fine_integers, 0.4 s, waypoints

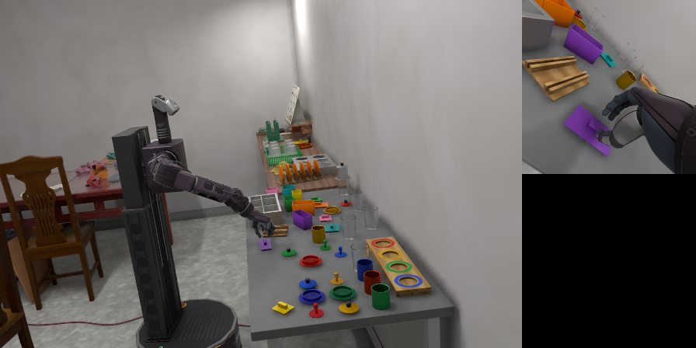R 506 -328 50, 3 0 -100, 98 18 3, 25, tips 13 21 104, 20 58 106, 5 58 105, -9 34 56, -18 33 49. Base. Camera 767 -2028 752, -14 96 -25, 99 11 -11
50601,-32832,5000,19960,23957,335,2467,1261,2065,10417,1972,5770,10574,476,5814,10531,-850,3389,5553,-1834,3336,4934,0,0,0

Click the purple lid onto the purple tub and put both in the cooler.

50495,-32763,4090,20018,23989,416,2480,1277,2016,10415,1974,5764,10576,474,5820,10528,-853,3330,5487,-1803,3339,4869,17,-3,-1
